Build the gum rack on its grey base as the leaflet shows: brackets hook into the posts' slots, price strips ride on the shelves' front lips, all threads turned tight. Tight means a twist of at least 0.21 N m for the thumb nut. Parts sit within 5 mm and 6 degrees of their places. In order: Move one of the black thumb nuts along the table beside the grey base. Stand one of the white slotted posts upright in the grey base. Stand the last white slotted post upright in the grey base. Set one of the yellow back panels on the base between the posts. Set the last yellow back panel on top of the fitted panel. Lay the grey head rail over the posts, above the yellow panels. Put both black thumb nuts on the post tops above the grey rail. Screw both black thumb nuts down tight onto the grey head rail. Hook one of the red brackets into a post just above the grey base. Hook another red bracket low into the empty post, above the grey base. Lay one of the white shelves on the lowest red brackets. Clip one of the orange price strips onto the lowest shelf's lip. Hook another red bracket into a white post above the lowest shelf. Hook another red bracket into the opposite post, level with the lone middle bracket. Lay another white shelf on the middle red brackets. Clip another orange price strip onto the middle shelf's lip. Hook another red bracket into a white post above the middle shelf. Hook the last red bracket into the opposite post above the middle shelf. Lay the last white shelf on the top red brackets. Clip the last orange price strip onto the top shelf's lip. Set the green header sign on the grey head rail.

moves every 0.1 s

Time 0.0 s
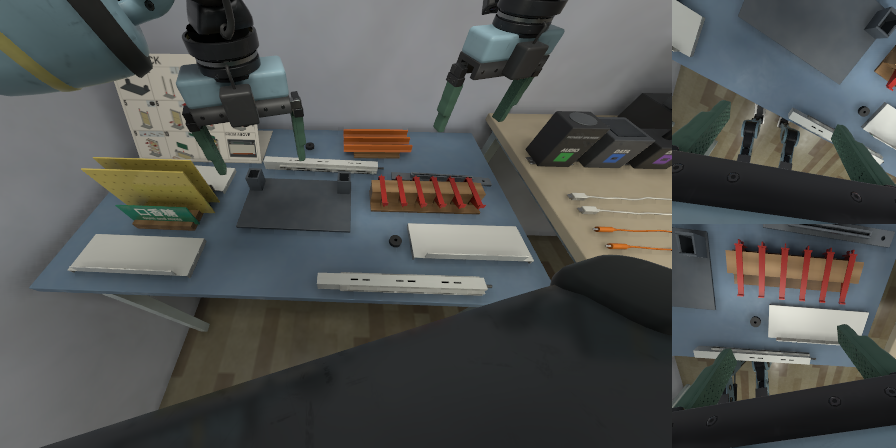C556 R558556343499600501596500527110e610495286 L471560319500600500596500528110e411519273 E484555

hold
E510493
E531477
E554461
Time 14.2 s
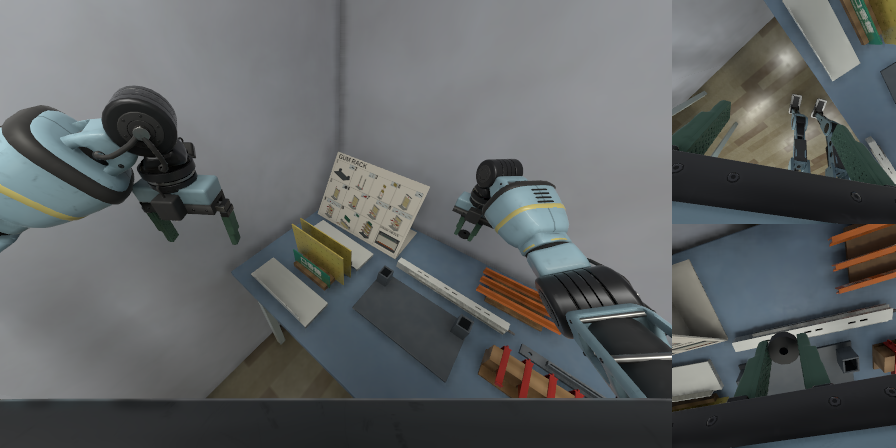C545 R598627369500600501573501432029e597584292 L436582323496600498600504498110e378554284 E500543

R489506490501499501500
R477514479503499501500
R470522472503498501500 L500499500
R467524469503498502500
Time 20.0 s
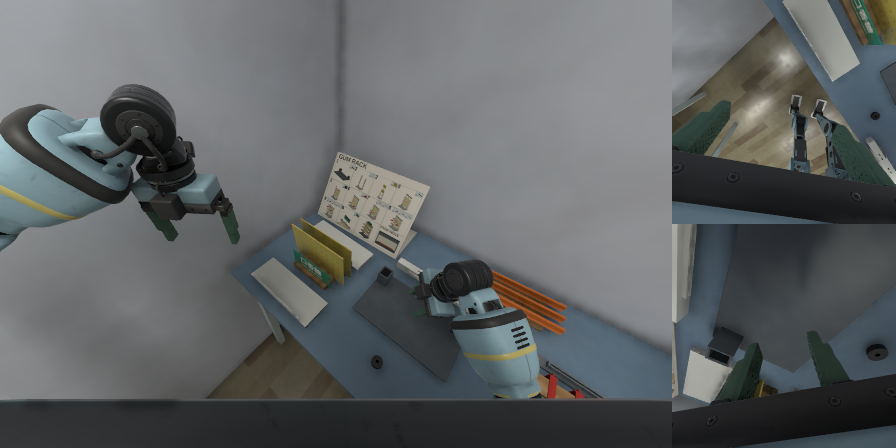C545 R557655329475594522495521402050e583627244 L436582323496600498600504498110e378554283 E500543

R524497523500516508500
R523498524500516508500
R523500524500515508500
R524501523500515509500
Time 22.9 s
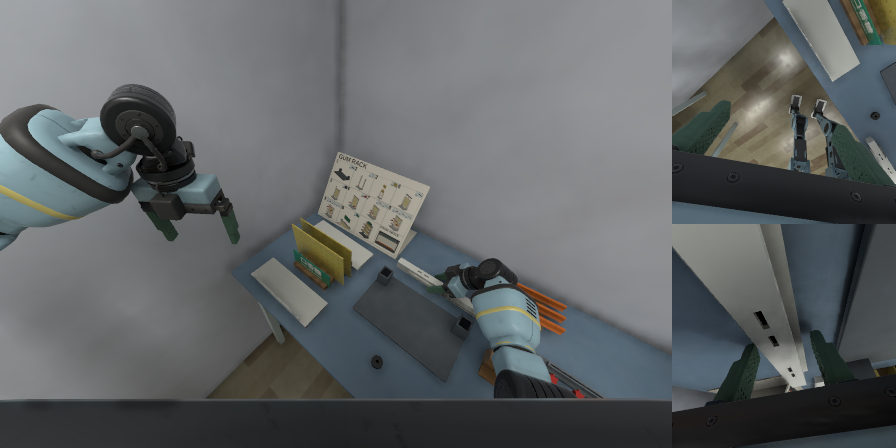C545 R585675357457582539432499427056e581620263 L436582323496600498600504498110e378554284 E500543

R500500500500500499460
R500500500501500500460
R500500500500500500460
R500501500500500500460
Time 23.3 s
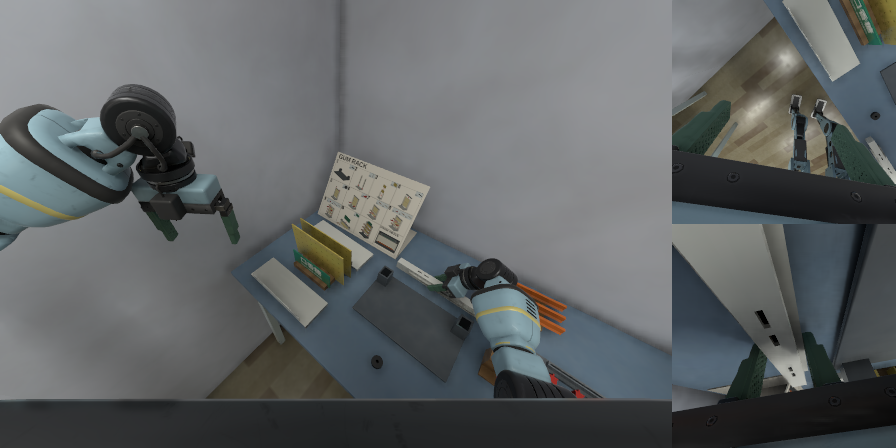C545 R585675357458582539432500427040e581620263 L436582323496600498600504498110e378554284 E500543

R500499500
R500489499
R500478500
R499474501502498496500
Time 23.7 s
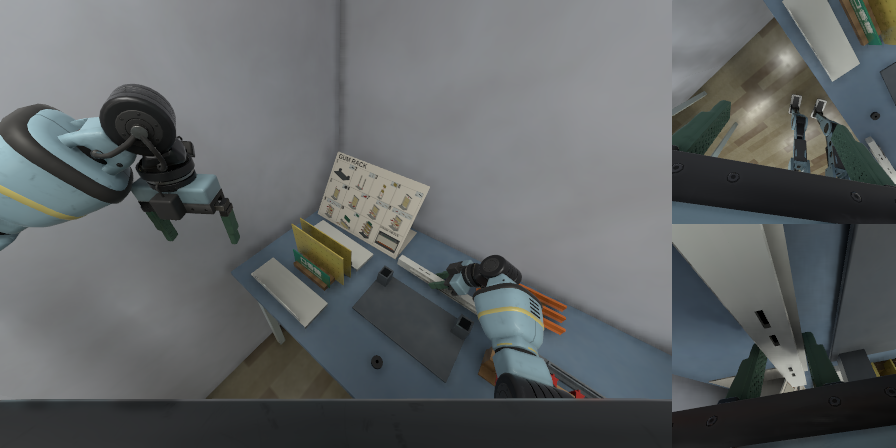C545 R585669357458582540432501427040e581620262 L436581323496600498600504498110e378554283 E500543

R498476501504495493500
R496478503506493490500e503502494
R494478506507492487500e503502494
R491479507507491486500
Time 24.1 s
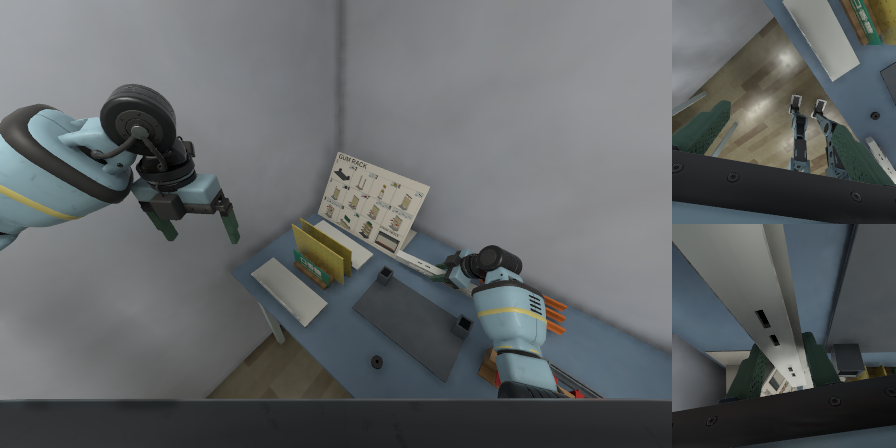C545 R583660358466584543440516422040e582621260 L436582323496600498600504498110e378554283 E500543

R490481507507491486500
R490481508507491485500
R489481508506491485500
R489481508505491485500
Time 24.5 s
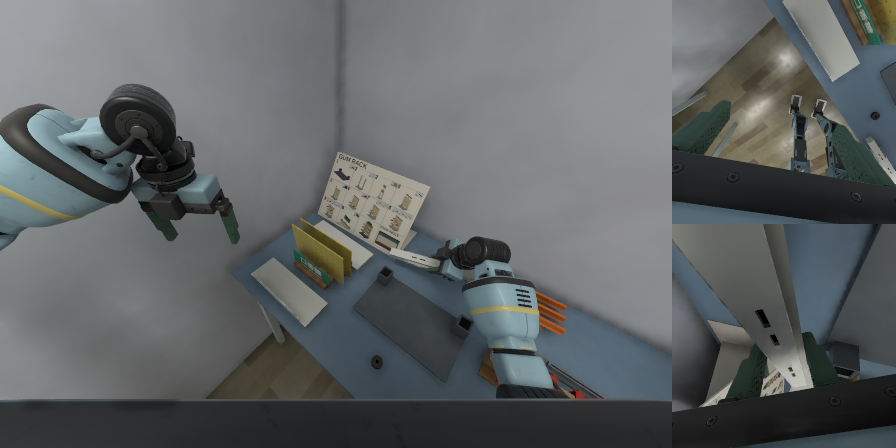C545 R578651362480586548459537417040e581621260 L436581323496600498600504498110e378554283 E500543

R489482509505491485500
R490482509504491485500
R490481509504491485500
R489481508503490484500
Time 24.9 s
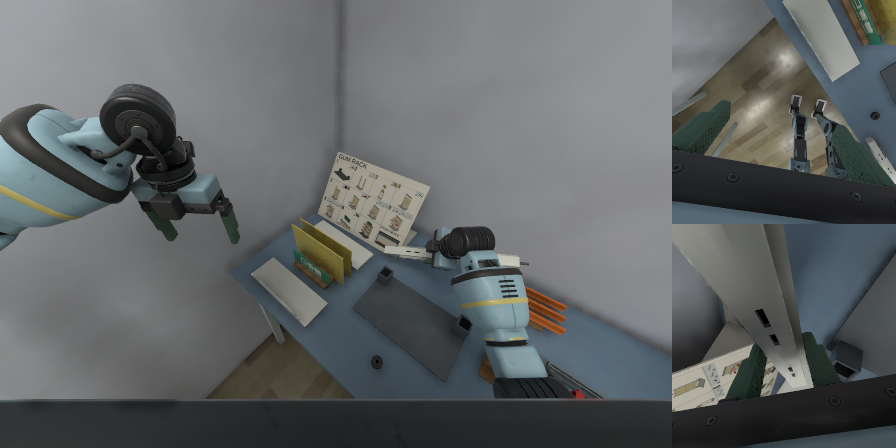C545 R573644366493586551481549415040e581620263 L436582323496600498600504498110e378554283 E500543

R488483507502490484500
R488482508502491485500
R488482507502491485500
R488482507501491484500
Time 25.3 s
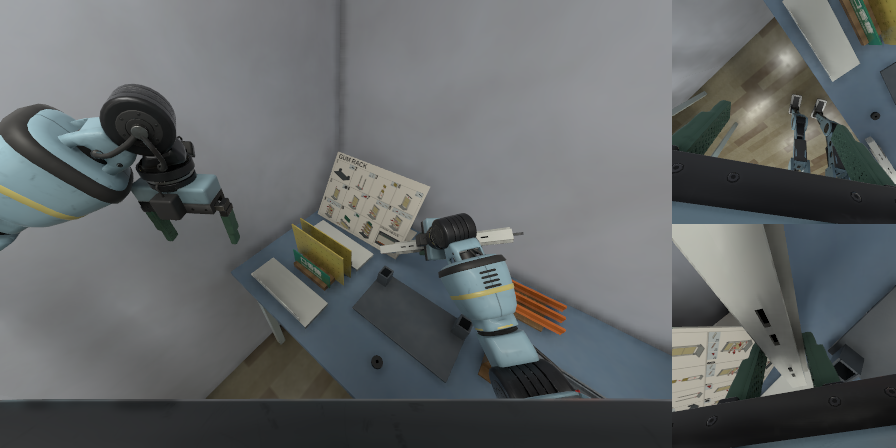C545 R568636369506584554506553416040e581617268 L436582323496600498600504498110e378554283 E500543

R487483507501491484500
R486483506500490484500
R486483505499490484500
R486482504499491484500e499489515
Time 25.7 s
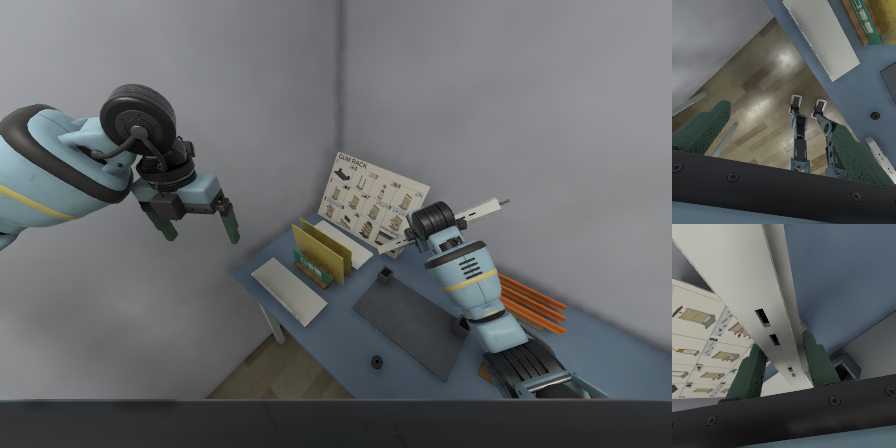C545 R563630371517582555527549417040e580613274 L436582323496600498600504498110e378554283 E500543

R485484503499491484500
R485484501499491484500
R484485499498491484500
R483487497497492484500
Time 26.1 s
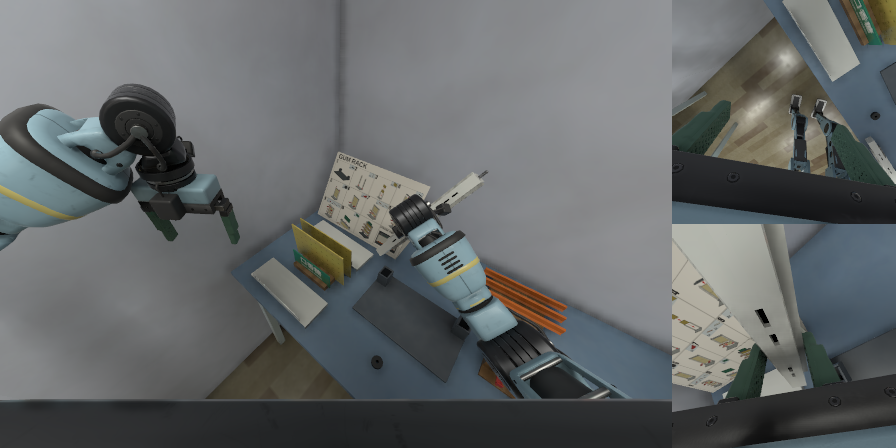C545 R556623372530577556551536422040e578609279 L436581323496600498600504498110e378554283 E500543

R482489495497492485500
R482492491497492485500
R483495488496492484500
R486501486495492484500
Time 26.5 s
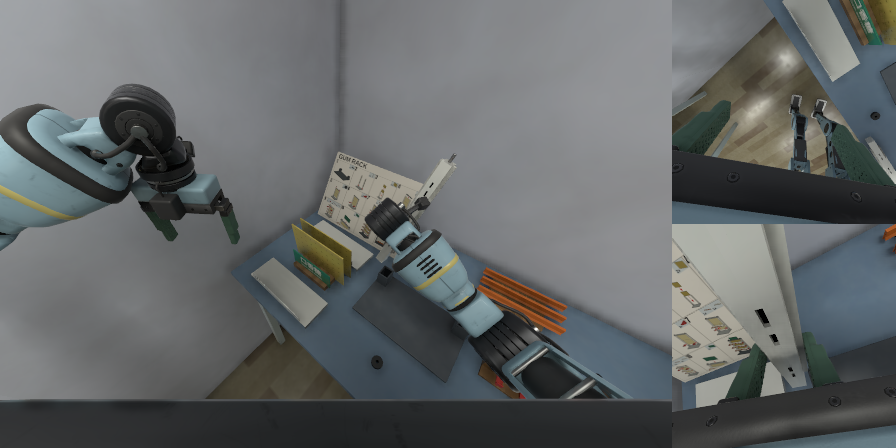C545 R548620367542572556567517428040e575607282 L436581323496600498600504498110e378554283 E500543

R489505486495493485500
R493508490496494488500e500499500
R497508494497496491500e502498501
R500505497499498495500
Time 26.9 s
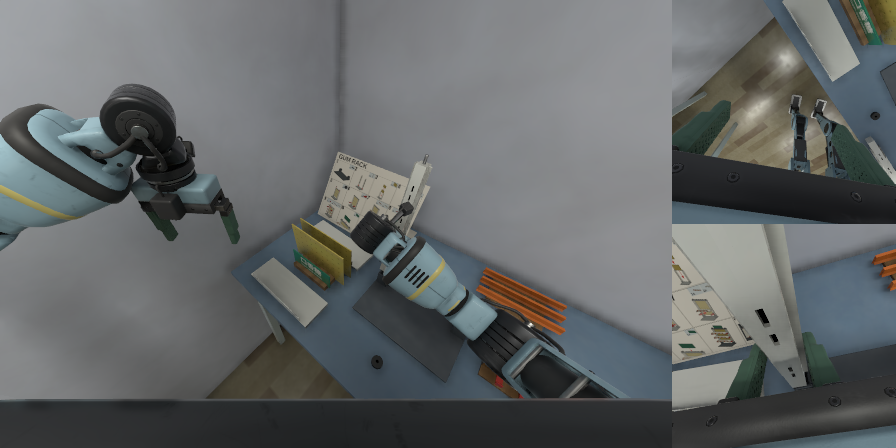C545 R546624364549567555574502433040e574607283 L436582323496600498600504498110e378554283 E500543

R500502498500499498500
hold
hold
hold
R500503500
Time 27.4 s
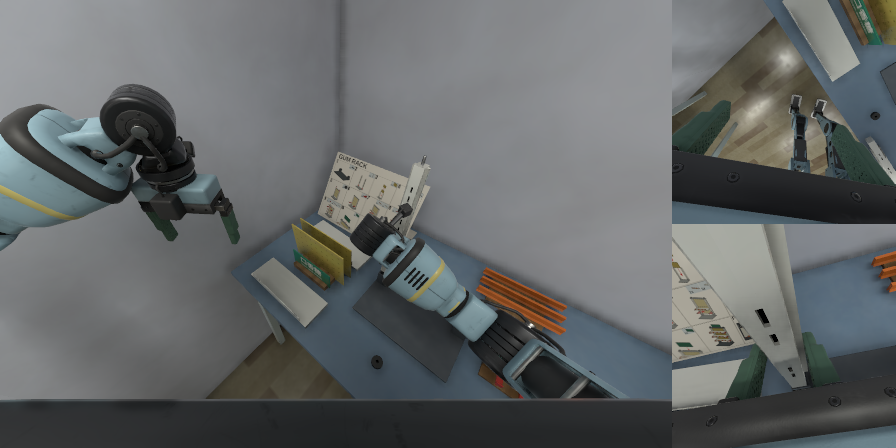C545 R546624364549567556574501433040e574607283 L436582323496600498600504498110e378554283 E500543

R500506500
R500508500501500499500
R500508500
R500507501
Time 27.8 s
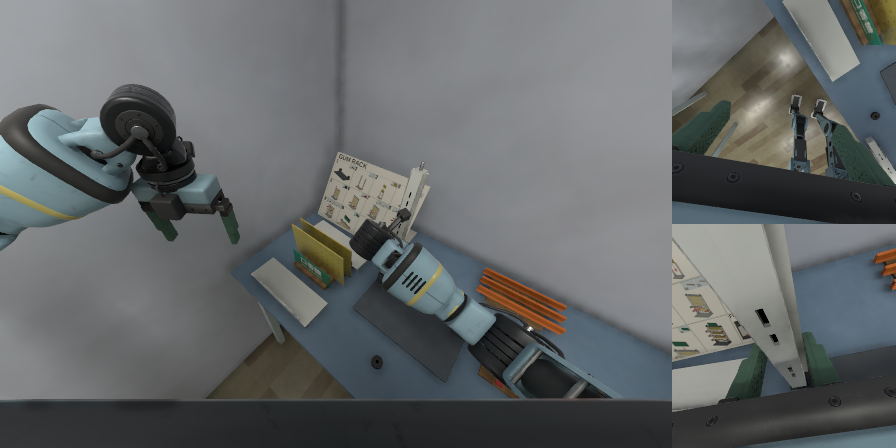C545 R546628364549566556574501433040e574608282 L436582323496600498600504498110e378554283 E500543

R501503502
R501501501501500499500
R500500499502500498500
R498500497503500497500
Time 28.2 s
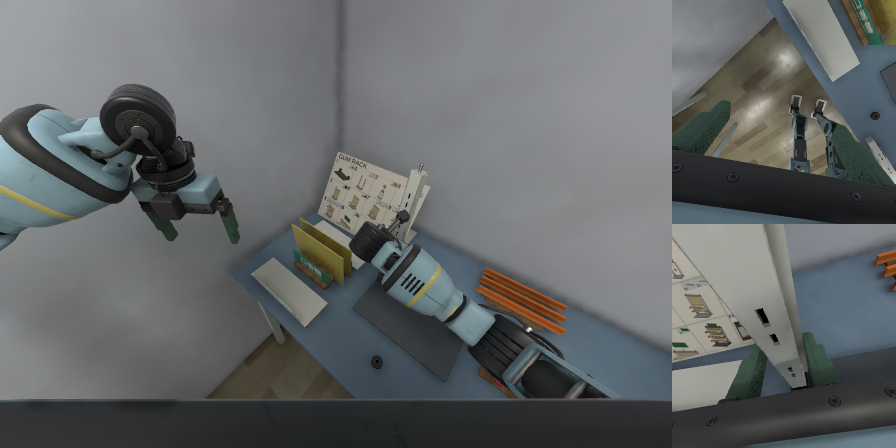C545 R546629364550565557574501433040e574608281 L436582323496600498600504498110e378554283 E500543

R496500495504500497500
R496501495504500496500
R495501495504500496500
R496502496503500497500
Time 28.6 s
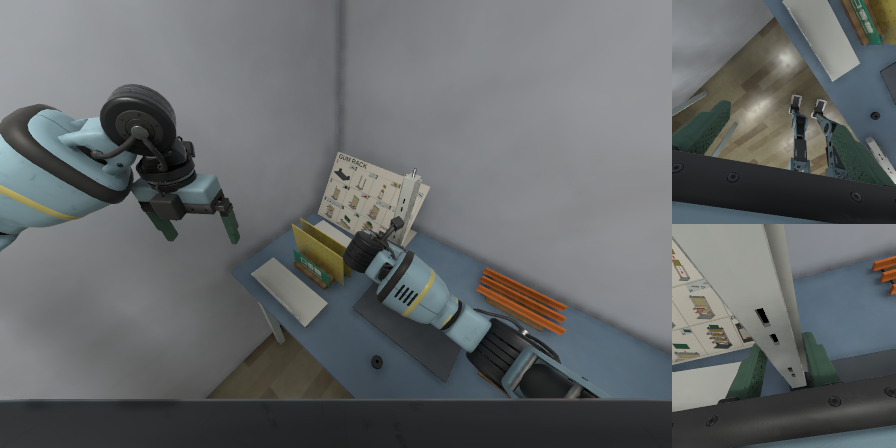C545 R544629362554558561574501433040e573609280 L436582323496600498600504498110e378554284 E500543

R497502497503500498500
hold
hold
hold
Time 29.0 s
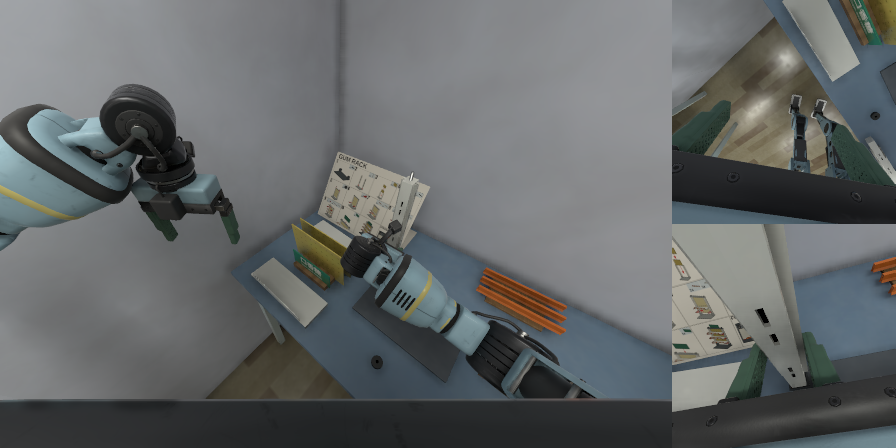C545 R544630361555557561574501433040e573610279 L436582323496600498600504498110e378554283 E500543

hold
R500504499
R500510499
R500515499
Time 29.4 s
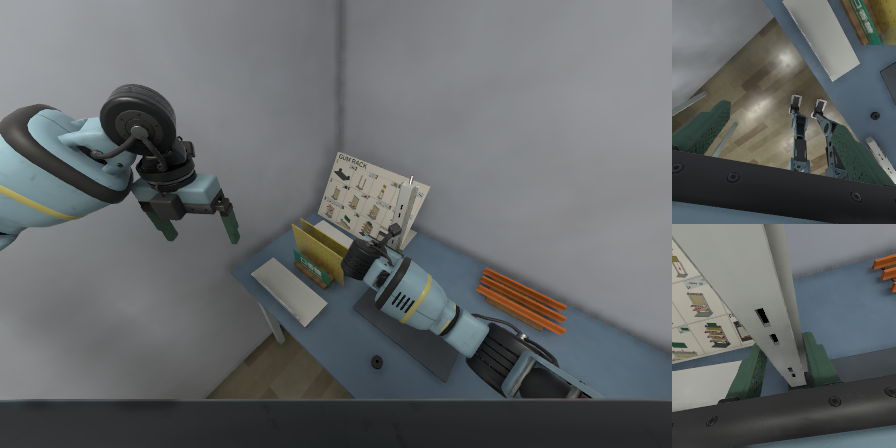C545 R544633361555556562574501433040e573611279 L436582323496600498600504498110e378554283 E500543

R499516500
R499516500
R499514499
R500510499
